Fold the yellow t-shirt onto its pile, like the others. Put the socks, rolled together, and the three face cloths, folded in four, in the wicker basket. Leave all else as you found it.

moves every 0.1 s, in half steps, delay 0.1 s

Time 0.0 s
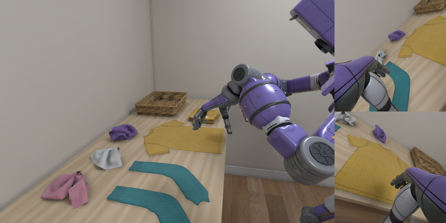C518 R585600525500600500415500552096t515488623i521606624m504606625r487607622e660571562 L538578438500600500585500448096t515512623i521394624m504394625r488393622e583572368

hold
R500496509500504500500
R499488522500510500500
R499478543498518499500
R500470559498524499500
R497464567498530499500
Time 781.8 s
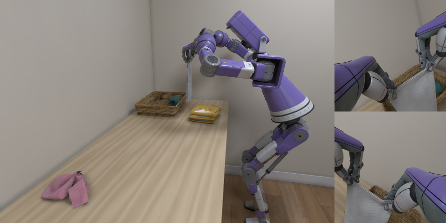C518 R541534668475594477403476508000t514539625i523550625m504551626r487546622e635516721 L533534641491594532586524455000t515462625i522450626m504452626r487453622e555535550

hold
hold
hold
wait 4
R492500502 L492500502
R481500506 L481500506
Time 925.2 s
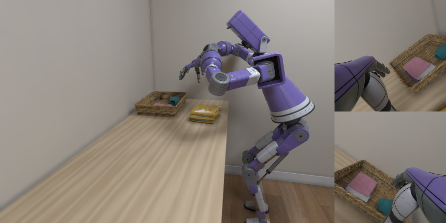C518 R553562684481598497404482520096t515487623i521606624m504606625r488607622e646525726 L535562609489599513590515459096t515512623i521394624m504394625r487393622e562555526

R540496494 L536496460496500498500
R530500496501502498500 L525498471
R514500499 L513498484498502499500
L505500496
R500500500
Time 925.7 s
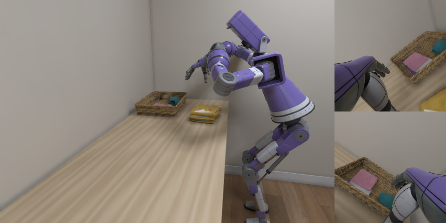C518 R562561683482598498404482521096t515487623i521606624m504606625r488607622e652528728 L544561599490599511590514458096t515512623i521394624m504394625r487393622e567553517

hold
L500500500
hold
hold
hold
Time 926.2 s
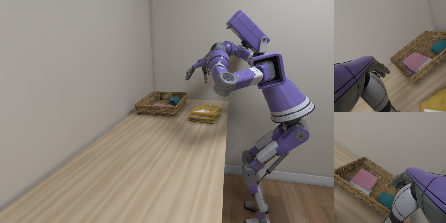C518 R562561683482598498404483521096t515487623i521606624m504606625r488607622e652528728 L544561600490599511589514457096t515512623i521394624m504394625r487393622e567553517

hold
hold
hold
hold
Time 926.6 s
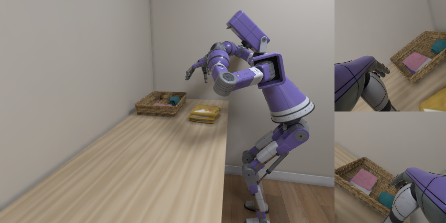C518 R562561683482598498404483521096t515487623i521606624m504606625r488607622e652528728 L544561600490599511589514457096t515512623i521394624m504394625r487393622e567553517

hold
hold
hold
hold
hold
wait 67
done
